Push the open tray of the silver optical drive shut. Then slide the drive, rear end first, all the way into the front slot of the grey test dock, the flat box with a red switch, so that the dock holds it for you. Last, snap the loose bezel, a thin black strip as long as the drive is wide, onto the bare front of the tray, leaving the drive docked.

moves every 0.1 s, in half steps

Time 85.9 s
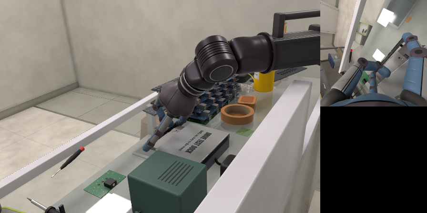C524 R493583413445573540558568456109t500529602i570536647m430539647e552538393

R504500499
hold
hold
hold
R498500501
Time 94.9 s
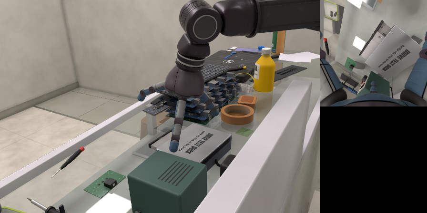C524 R507579402480597514579524444142t500392627i596555629m405555629e544520398

R534514470476494464500
R521506481484496476500
hold
hold
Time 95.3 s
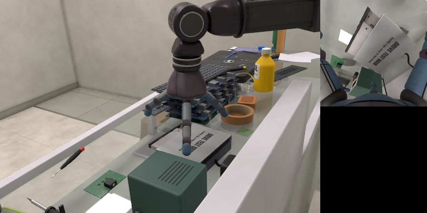C524 R512581398496600503583505445142t500392627i596555629m405555629e539520400

hold
hold
R500504500
R500516500e500516500
R500532500e500532500
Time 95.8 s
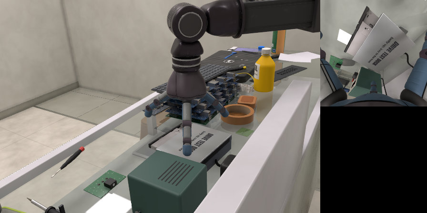C524 R512582398496600503583504445142t500392627i596555629m405555629e539520400

R500546500e500546500
R500548500e500548500
R500538500e500538500
R500520500
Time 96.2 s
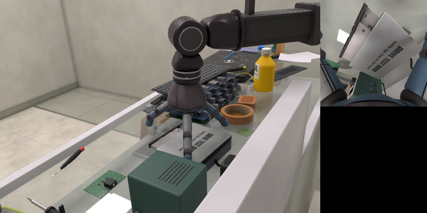C524 R512589398496600503583504445142t500392627i596555629m405555629e539527400

hold
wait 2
Rt500504504i496498503m503498502
Rt500506505i495497503m505497503
hold
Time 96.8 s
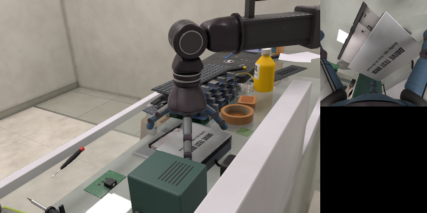C524 R512590398496600503583504445142t500395630i592553631m408553631e539528400

Rt500506505i497498502m505497503
Ri495497503m505497503
Rt500504503i495497503m505497503
Rt500504504i496498503m505497504
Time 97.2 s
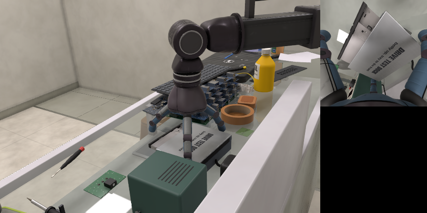C524 R512590398496600503583504445142t500401635i587550634m414550635e539528400

Rt500504503i496498503m500500501
Rt500504503i496498504
Rt500506504i495497504
Ri496497504m499501499
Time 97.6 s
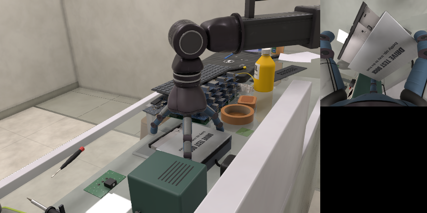C524 R512590398496600503583504445142t500406639i583548638m413550635e539528400

Rt500504503i499499501m498501499
Rt500503502
Rt500503502m499501499
Rt500503502i499500500m498501498
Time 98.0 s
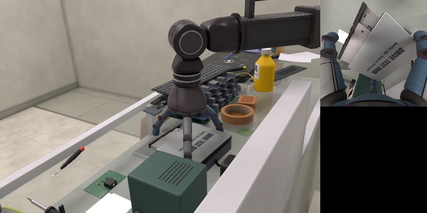C524 R512590398497600503583504445142t500411643i583548638m411551634e539528400

Rt500503502
hold
Rt500502501
Rt500502501
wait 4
Rt500496497m501500500
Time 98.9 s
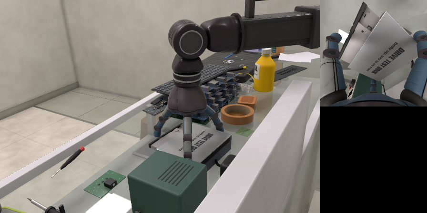C524 R512590398496600503583504445142t500415645i583548638m410552632e539528400

Rt500507501i486492507m512493508
Rt500523506i467481512m529484515
Rt500539507i448470510m547473516
Rt500536503i445470507m550473513
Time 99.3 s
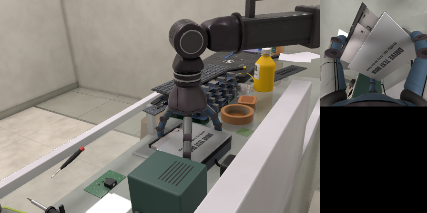C524 R512590398496600502583504445142t500426648i579543640m415543638e539528400

R497500499500500500500i444471507m551476512
Ri444471506m550481511
Rt500532502i443471506m550483511
Rm551484511
Ri443470506
Rm551485510
hold
Ri442470506m551486510
hold
Ri443471506
Rm551486510
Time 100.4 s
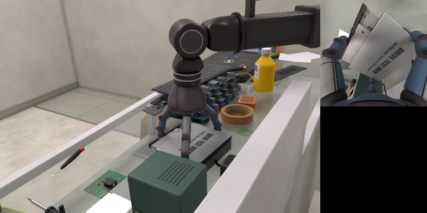C524 R512589398496600502582505444142t500428648i580543640m417543638e539528400

Rt500531501m551487510
hold
Rt500530501
Rt500530502m552488510
Ri442471506
hold
Rt500529502m551488510
Ri441471506m551489510
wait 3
Rt500528502m551490510
hold
Ri440471506
Rm551491510
Rt500527502
hold
Rm551491510
Ri439471506
Rm551492510
Rt500526503
hold
Ri438471506
Rm551493509
Rt501526502
hold
Rt501525502i437471505
Rt501525502
Rm551493509
Rt501524502
Rt501524502m551494509
Rt501524502i436471505
Rt501524502
Rt501524502
Rt501524503
Rt501523503i435472505m550494510
Rt501523503
Rt501523503
Rt501523502
Rt501523502m550493510
Rt501523503
Rt501523503i434472505
Rt501523503
Rt501523503
Rt501523502
Rt501523502
Rt501523502i433473504
Rt501522502
Rt501522502
Rt501522502m550493510
Rt501522502
Rt502522502
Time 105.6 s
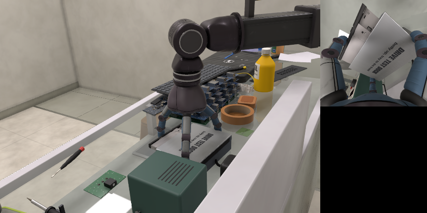C524 R512589398496600502582504443142t500428648i579543640m417544638e539528400

Rt502522503
Rt502522503i433473504m549493510
Rt502522503i432473504
Rt502522502
Rt502522502
Rt502522502
Rt502521502
Rt502521502
Rt502521503
Rt502521503
Rt502521502
Rt502521502i431473503
Rt502521502
Rt502521502
Rt502521502
Rt502521502
Rt502521502
Rt502521502
Rt502521502
Rt502521502
Rt502521502i430473503
Rt502520502
Rt502515502i449474508m538490511
Rt501505501i483493507m511497505
Rt500499500i500501500m500501500
Ri501501499m499502499
Rt500500501i500501499m499502499
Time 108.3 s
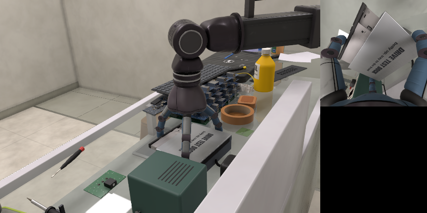C524 R512590398496600502583504444142t500425648i583545638m414544637e539528400

Rt500499501i500501499m499503498
Rt500493498i504503497m495505496
Rt500477487i512509491m489510491
R500500500t500471481i514511490m491509493
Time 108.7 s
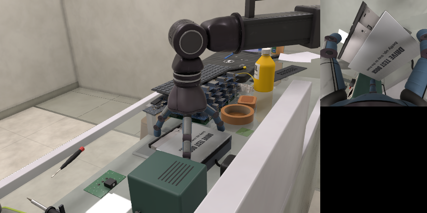C524 R512590398496600502583504445142t500410641i590551633m407552631e539528400

Rt500479485i509507493
Ri502502498m499502499
hold
Ri499500499
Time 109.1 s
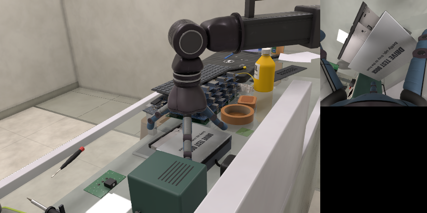C524 R512590398496600502583504445142t500395630i593553632m404555628e539528400

Rt500499500i500500498m501500500
Ri500500498m502499501
Rm503498502
hold
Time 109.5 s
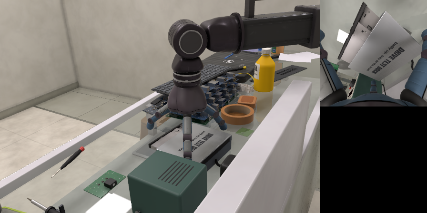C524 R512590398496600502583504445142t500394630i591553632m408553631e539528400

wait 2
R500496500
R500486500e500486500
R500470500e500470500
R500452500e500456500
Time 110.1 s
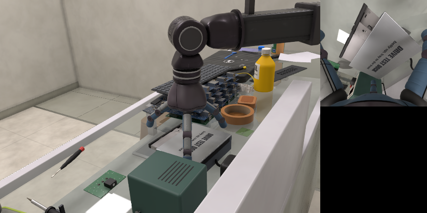C524 R512587398496600503583504445142t500394630i591553632m408553631e539526400

R500436500e500444500
R500426500e500440500
R500424500e500438500
R500424500e500440500
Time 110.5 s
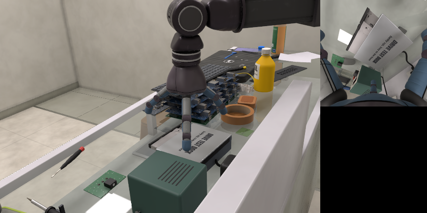C524 R512577398496600503583505445142t500394630i591553632m408553631e539517400

R500426500e500440500
R500424500e500440500
R500426500e500440500
R500428500e500440500
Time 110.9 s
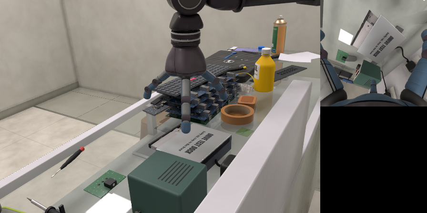C524 R512567398496600503583505445142t500394630i591553632m408553631e539507400

R500434500e498440501
R500448500e498448501
hold
hold
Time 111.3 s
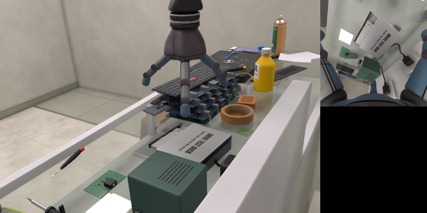C524 R512560398496600503583504445142t500394630i591553632m408553631e539498400

hold
hold
hold
hold
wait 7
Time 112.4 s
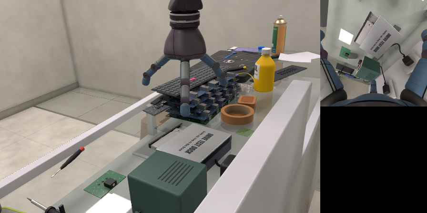C524 R512560398496600502583504445142t500394630i591553632m408553631e539498400

hold
hold
hold
hold
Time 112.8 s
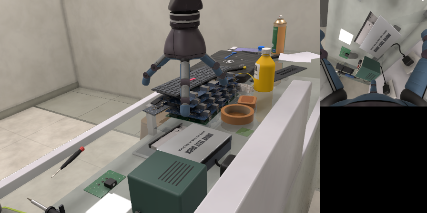C524 R512560398496600502583504445142t500394630i591553632m408553631e539498400

done
